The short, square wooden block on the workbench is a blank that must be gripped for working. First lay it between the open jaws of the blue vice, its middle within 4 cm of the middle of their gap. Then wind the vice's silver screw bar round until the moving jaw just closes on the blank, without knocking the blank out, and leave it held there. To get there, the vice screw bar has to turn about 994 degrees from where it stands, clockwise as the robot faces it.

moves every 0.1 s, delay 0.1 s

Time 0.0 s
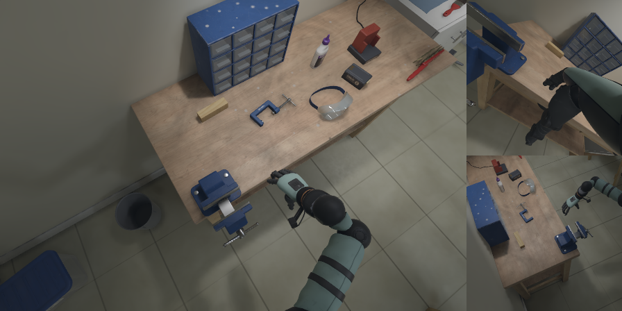C569 R540702290500600500448500585096t515488623i526605624m505606625r484606622l460602603e533650203

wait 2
Rr501490501l500498501
Rr504458494l505476507
Rr505436467l511447495
Rr504448447l512439467
Rr501476456l508460453
Rr500496478l502488465
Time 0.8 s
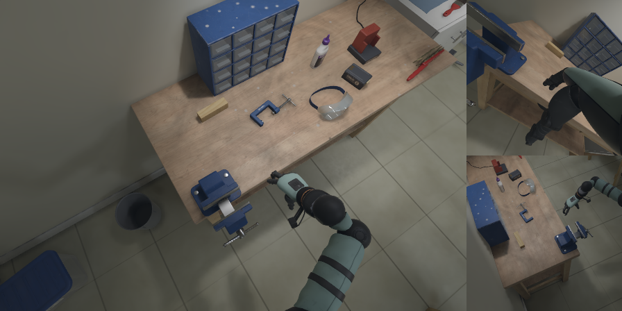C569 R540702290500600500448500585096t515488623i526605624m505606625r489543592l471550599e533650203

Rr500499493l499501484
Rr500500495l500501494
R497498504t500503501i500497501m500496500l500500496
R492496511501500500500t500507501i499493501m500493500
R484491522502499499500t500510501i499490501m500490500
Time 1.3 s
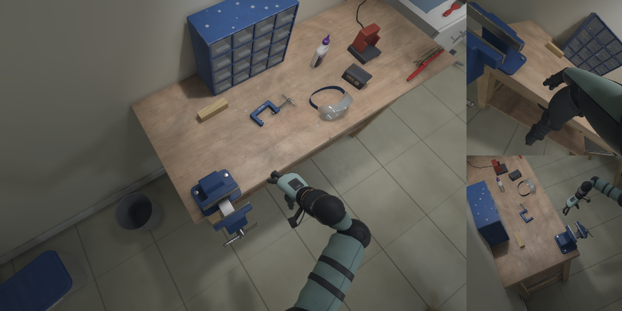C569 R539702290500600500448500585096t515488623i526605625m505606625r489540567l473537560e533650204

R476486533503499499500t500511501i499490500m500489500
R471482540504499499500t500511500i499490500m500489500
R469482539504499499500t500511500i499490500m500489500
R469482539504499499500t500505500i500498500m500498500r500500499
R469481539504499499500t501517499i499492500m500492499r500500497l500501498
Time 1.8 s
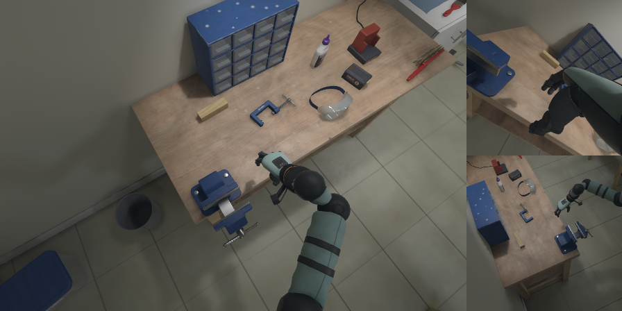C569 R526694308502600505446497584069t515504625i524589626m505589625r489540567l473537560e533648212

R469480539505499498500t500502500i500499500m500498500r500500499l500501500
R469480538505500499500t500502500i500499500
R469479536504500499500t499495500i500500499m500500501r500500502l500500501
R469478536504499499500i500499500r500500501
R468478537504499499500i500499500m500499500
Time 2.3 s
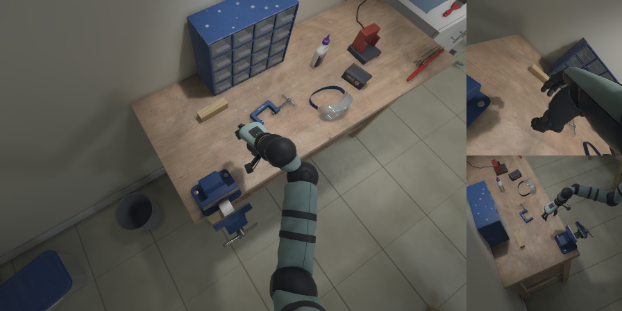C569 R509683330505599512445492583059t515511625i524585626m505585625r489540565l473538559e529644227

R469478536504500499500
R468477535504500499500
R468476534503500499500
R468475535503500498500
R468475534504500498500
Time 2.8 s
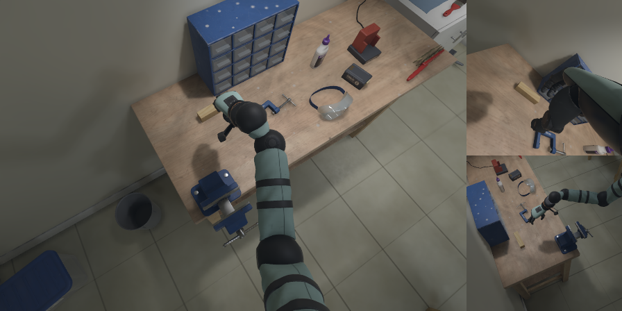C569 R491670351506598518444488582059t515510624i524584626m505584625r489540566l473538559e521635243

R467475533504500499500
R468474533504500499500
R467473532504500498500
R467473530504501498500
R472476525504501498500
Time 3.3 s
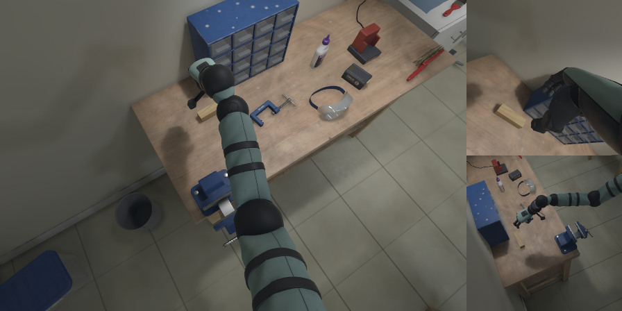C569 R473656370509597524444485581060t515510624i524584626m505584625r489540566l473538559e508621259

R481483517503501498500
R490492508502500499500
R497497503
hold
hold
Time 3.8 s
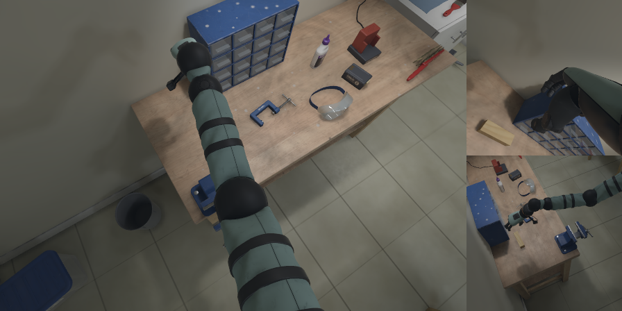C569 R464648378512595528444483581060t515510624i524584626m505584625r489540566l473538559e501610265

hold
R500503500
R500507500e499507500
R500512500e499514500
R500517500e499518500
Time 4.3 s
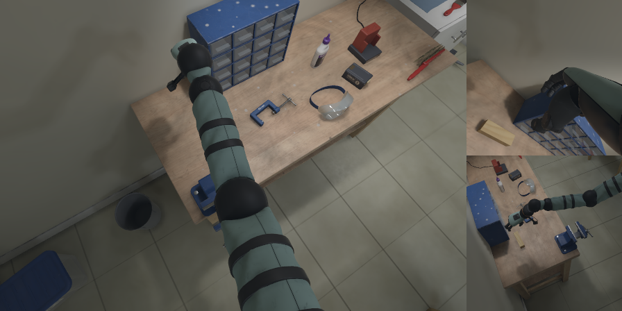C569 R464649378512595528444483581060t515510624i524584626m505584625r489540566l473538559e501610265

R500520500e500519500
R500524500e500520499
R500525500e500520500
R500521500e499520500
R500519500e499520500
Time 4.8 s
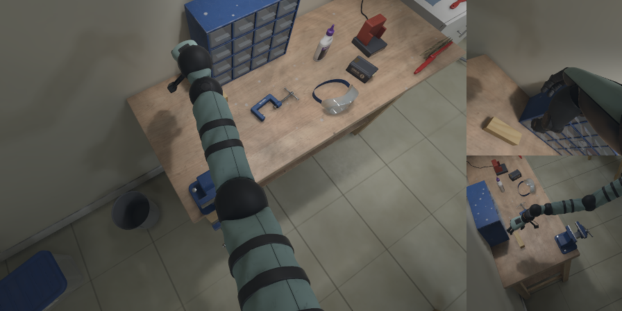C569 R464650378512595528444483581060t515510624i524584626m505584625r489540566l473538559e501610265

R500520500e500520500
R500519500e500520500
R500519500e500520500
R500520500e499520500
R500520500e499520500
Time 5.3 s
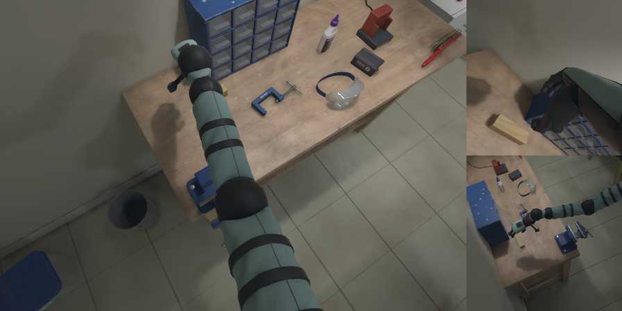C569 R464650378512595528444483581060t515510624i524584626m505584625r489540566l473538559e501610265

R500520500e500520500
R500519500e500520500
R500520500e500520500
R500521500e499520500
R500519500e499520500
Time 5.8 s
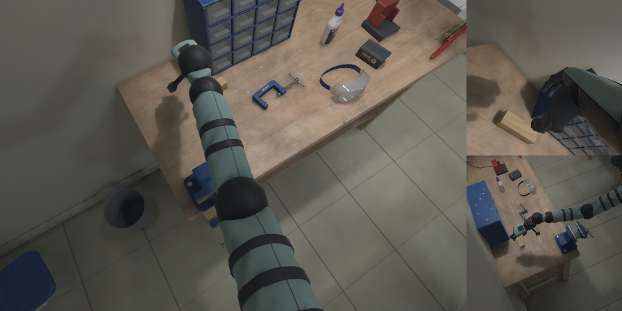C569 R464650378512595528444483581060t515510624i524584626m505584625r489540566l473538559e501610265

R500520500e500520500
R500519500e500520500
R500519500e500520500
R500520500e499520500
R500521500e500520500
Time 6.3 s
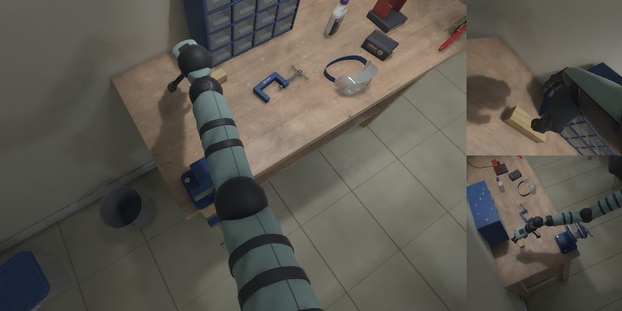C569 R464650378512595528444483581060t515510624i524584626m505584625r489540566l473538559e501611265

R500520500e500520500
R500519500e500520500
R500517500e499520500
R500513500e499519500
R500508500e499512500
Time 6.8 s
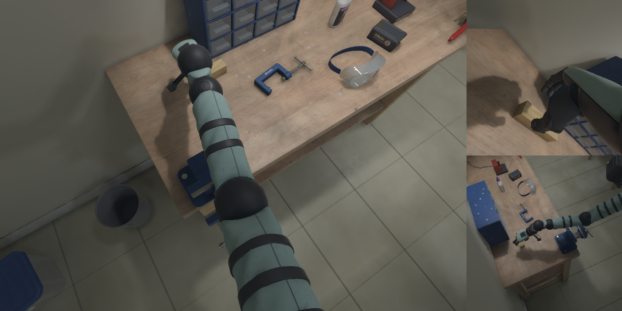C569 R464649378512595528444483581060t515510624i524584626m505584625r489540566l473538559e501610265

hold
hold
R501511502t500502500i500499500m500498500
R502522503500501500500t500505500i500496500m500495500
R502525503m500495500
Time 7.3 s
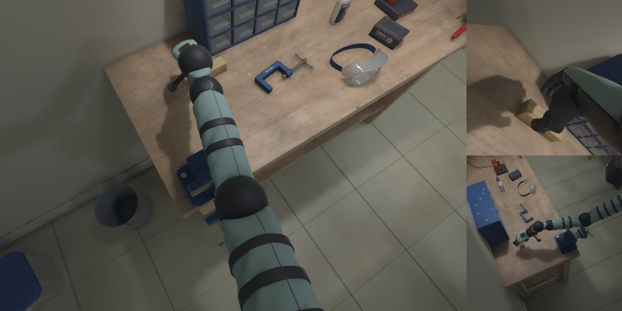C569 R464651379512595528444483581058t515510624i524584626m505583625r489540566l473538559e501610265

R501523503t500505500i500495500m500495500
R501518503t500504500i500495500m500495500
R501512501t500504500i500495500m500495500
R501507501t500504500i499495500m500495500
R501504500t500504500i499495500m500495500
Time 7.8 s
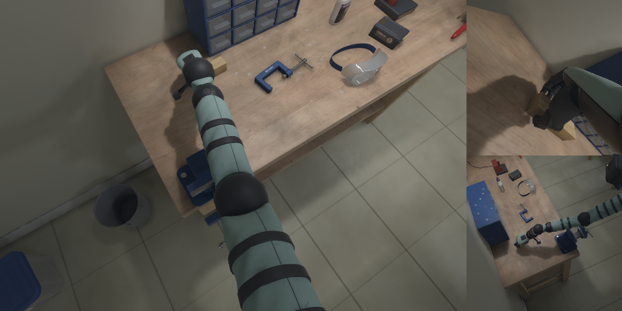C569 R465661380512595528445483582043t515517624i523576626m505575625r489540566l473538559e501608266

R500501501t500504500i499494500m500495500
Rt500504500i499494500m500495500
Rt500499500i499494500m500500499
Rt500501500i500499500m500499500
Rt501514497i499493498m500493497r500500499l500500499
Rt503529492i499488496m500486495r500500497l500500497
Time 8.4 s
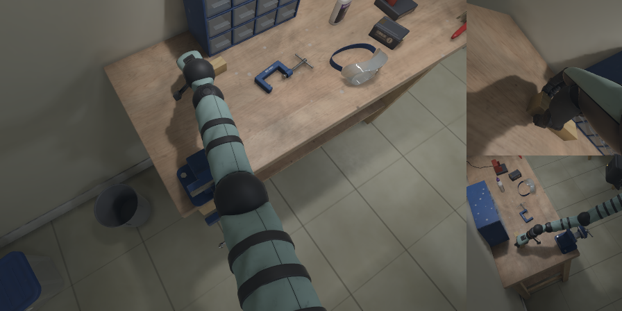C569 R465662380512595528445483582037t515519625i522570626m505571625r489540566l473538559e501608267

Rt504537487i499482494m500482493
Rm500483494r500500497
Rm500483494r500500497l500500498
Rl500500498
Rr500500497l500500498
Rr500501497l500500498
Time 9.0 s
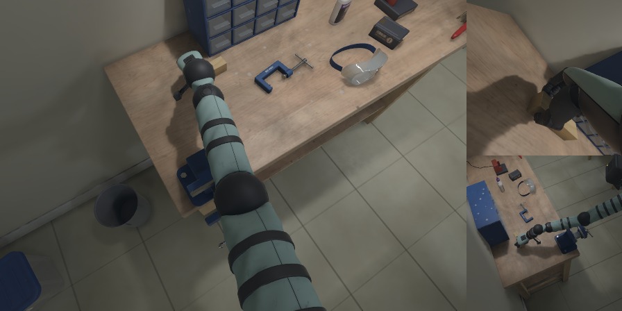C569 R465662380512595528445483582032t515522624i522569625m505569625r489540561l473538555e501608267

R500499500
R500492500i499482495r500501497l500501498
R500484500
R500475501501505504500
R500469502503511508500m500482493r500501499l500501498
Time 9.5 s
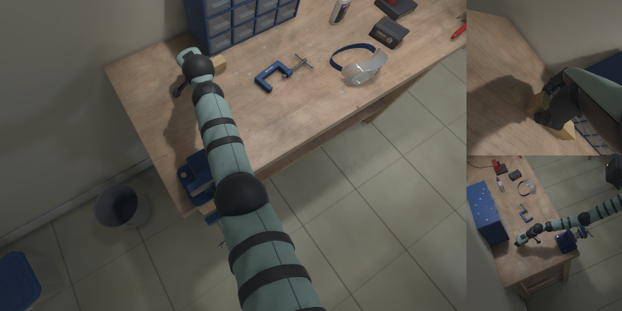C569 R465657380512595528446482582032t515522624i522569625m505570625r488541557l473539553e501609266

R499471501503514510500
R499474501503514510500
R501477502503514510500
R501479501503515511500
R501480500504515511500
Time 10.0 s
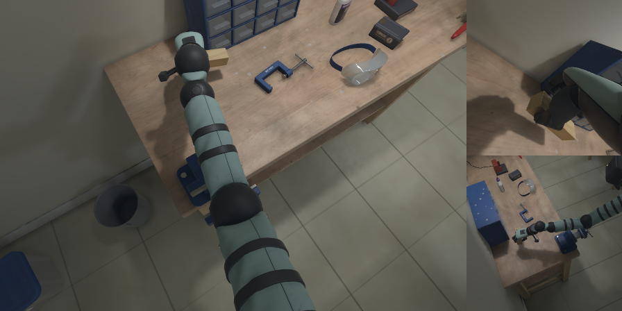C569 R465642381501595532474469592032t515522624i522569625m505570625r488542556l472540551e499613263

R501480500504514511500
R502480500503514511500
R502480499503514511500
R502480498504513512500
R503482497504513512500
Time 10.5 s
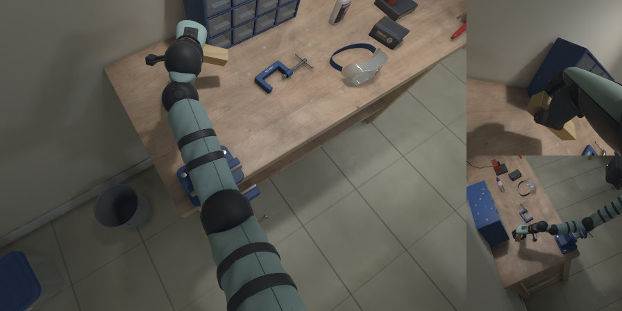C569 R465629381488590541511460591032t515522624i522569625m505569625r488542556l472540551e494614260

R504482497504513512500
R503481497504513512500
R504482495504513512500
R505482494505513512500
R505484493505512512500
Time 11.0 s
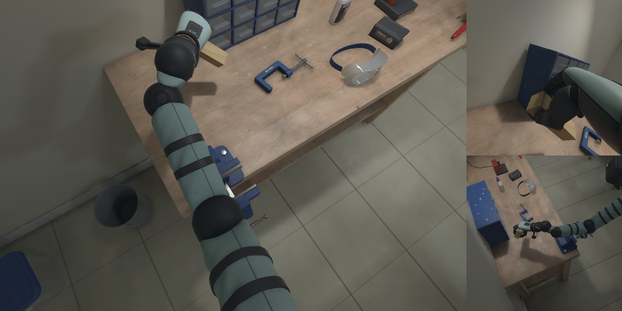C569 R467620379479583552540459582032t515522624i522569625m505569625r488542556l472540551e491615258

R505483494504512513500
R506483493505512513500
R506483493505512513500
R507485492505511513500
R507483492505511514500
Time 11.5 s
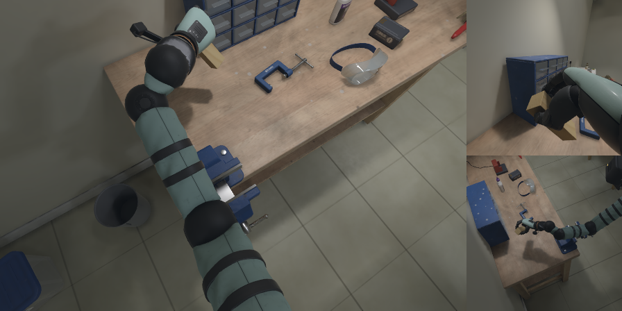C569 R470610376472571565567466566032t515522624i522569625m505569625r488542556l472540551e487615256

R508485491505511514500
R509484491506510514500
R511487490506510514500
R512488489507509514500
R513489488508508514500
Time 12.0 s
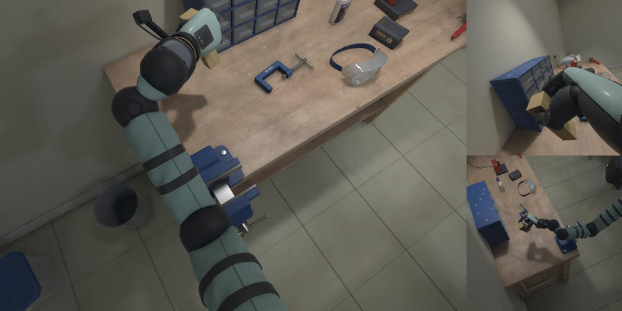C569 R475601371469554578586481547032t515522624i522569625m505569625r488542556l472540551e485615254

R516492486508507514500
R520496484509505515500
R522499484510504514500
R519501487508502510500
R512501491506501506500
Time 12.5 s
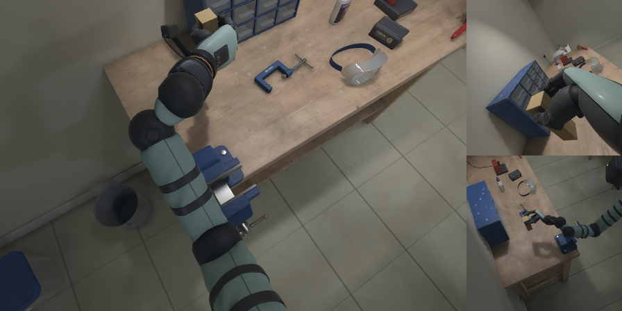C569 R485598363466531589593499536032t515522624i522569625m505569625r488542556l472540551e490624248

R506501496
hold
hold
hold
hold
B498501500
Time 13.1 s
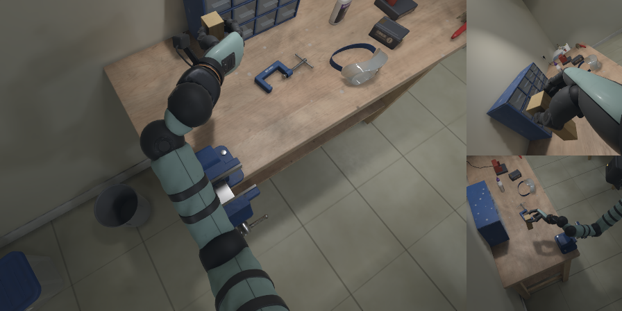C569 R488598361465526590593500536032t515522624i522569625m505569625r488542556l472540551e493628245

B491505500
R500500499 B481511500
B472516500
B464520500
B456524500
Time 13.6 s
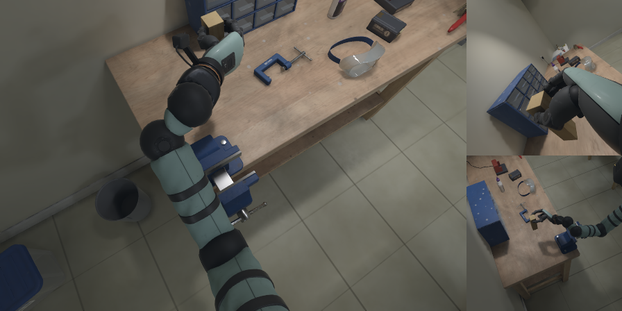C569 R488598361465526590593500536032t515522624i522569625m505569625r488542556l472540551e493628247

B451528500
B447530500
B445531500
B444532500
B445531500
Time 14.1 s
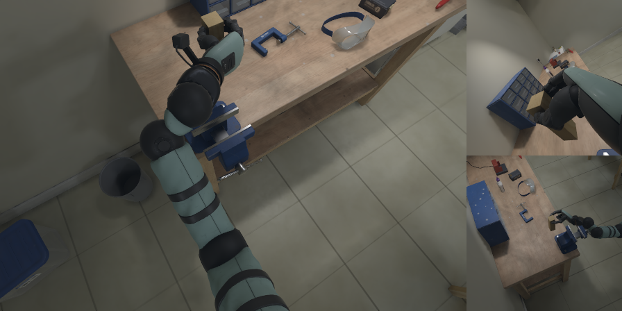C569 R488598361465526590593500536032t515522624i522569625m505569625r488542556l472540551e493628248

B447530500
B452527500
B458524501
B465520501
B473515500
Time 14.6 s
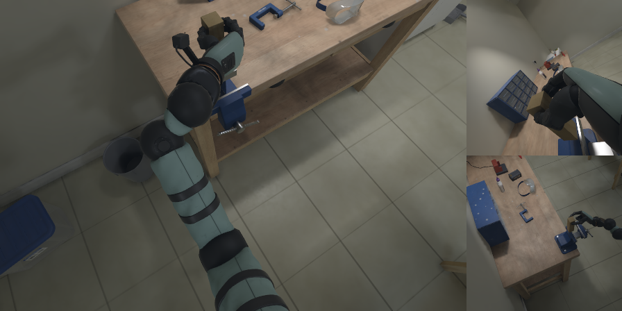C569 R488598361465526590593500536032t515522624i522569625m505569625r488542556l472540551e493628247

B482510500
B492505500
hold
hold
hold
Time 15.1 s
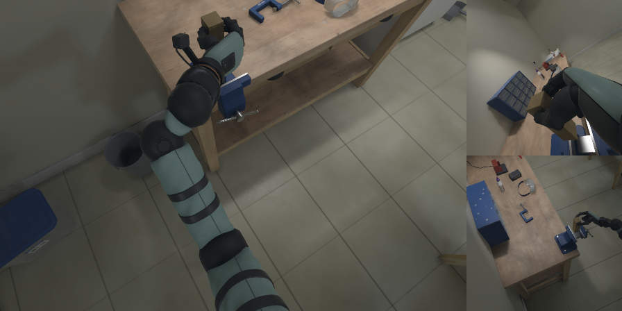C569 R488597361465526590593500536032t515522624i522569625m505569625r488542556l472540551e493628244

hold
hold
R505509497500498500500
R509518495499496500500
R508520495
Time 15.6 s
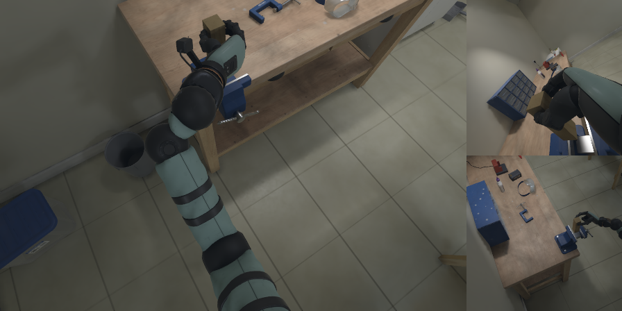C569 R489600360464527589593500538032t515522624i522569625m505569625r488542556l472540551e494630243

R502517499
R500521500
R501526499
R501527498
R501526497
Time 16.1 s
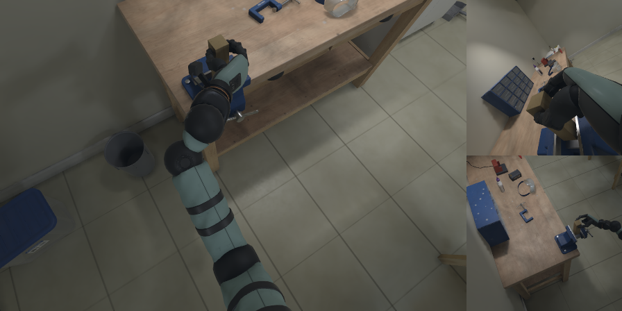C569 R490613359462527589592501539032t515522624i522569625m505569625r488542556l472540551e499635237

R502521498
R501515499
R500509500
R500505500
hold
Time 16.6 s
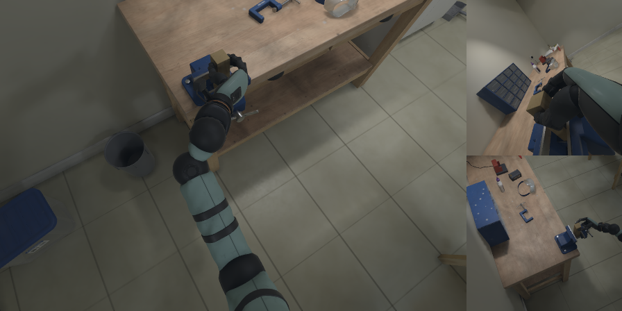C569 R491622358462527589592501539032t515522624i522569625m505569625r488542556l472540551e502639232

R501501500
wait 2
R500501500t502518496i499491498m500491497
R500502500t499500500i500499500m500499500
Rt500499500i500501500m500501500
R500501499
Rt500501500i500501500m500501500
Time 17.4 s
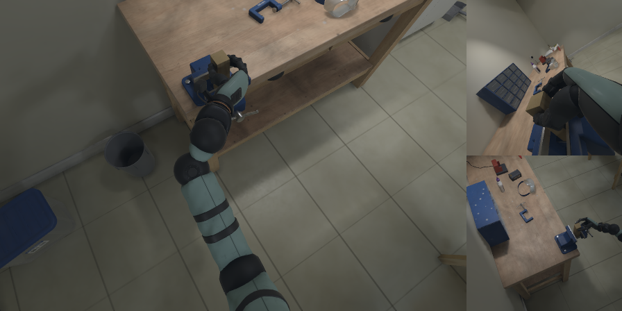C569 R491622358462527589592501539036t515519624i522569626m505570625r488542556l472540551e502639232

R500500499t500500499i500501500m500501500
R501499497t500496500i501506500m500505500
R503497494t500494500i501508500m500508500r500499505l500499504
R507492485t500492500i501510500m500510500l501498505
R511491475501499500500t500492500i501510500m500511500r500500506l501498506
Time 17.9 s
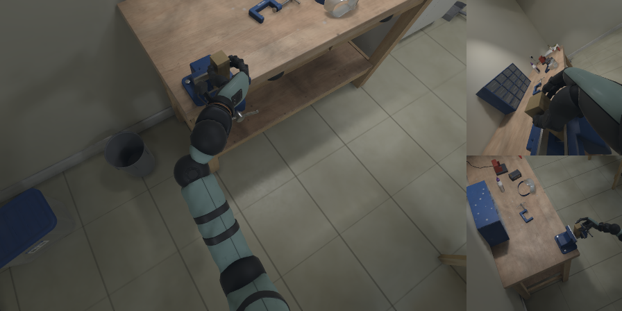C569 R492622357462527589592501539044t515516624i523575626m505575625r488542557l472540551e503640231

R514506468506496500500t500491500i501511500m500511500r500499505l500499505
R516525465512492500500t500490500i501511500m500511500r500499505
R516537464514489502500t500489500i501511500m500511500l500500502
R511541466513487503500t500489500i501511500m500511500l500500501
R507540465511486505500t500489500i501509500m500511500
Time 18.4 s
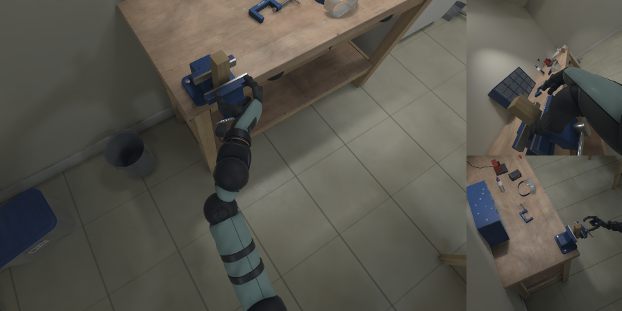C569 R499629340453515587588495548075t515502624i525592626m505592626r489540565l473538559e516649208

R505540462508485506500t500489499i501510499m500511500
R501540462505484506500
R496538465502483506500
R490536473499482507500
R484535482496482506500
